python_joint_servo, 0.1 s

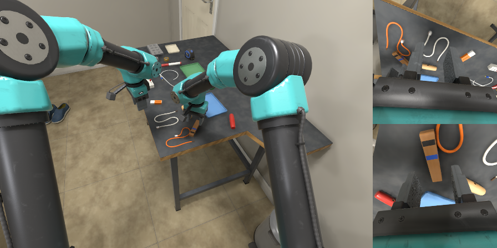R joints -22 53 93 -27 44 64, 660 -20 867, 1 0 -100, 35 93 0, 50. L joints -11 35 101 -25 52 -28, 632 206 980, 0 0 -100, 83 56 0, 34. Camera 49 2 1500, 67 2 -74, 3 -100 0
right.servo_j([-0.389, 0.929, 1.630, -0.474, 0.771, 1.124])
right.gripper.move(0.050)
left.servo_j([-0.197, 0.605, 1.754, -0.438, 0.901, -0.488])
left.gripper.move(0.034)

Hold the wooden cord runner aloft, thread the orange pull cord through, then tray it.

right.servo_j([-0.382, 0.938, 1.622, -0.477, 0.768, 1.121])
right.gripper.move(0.041)
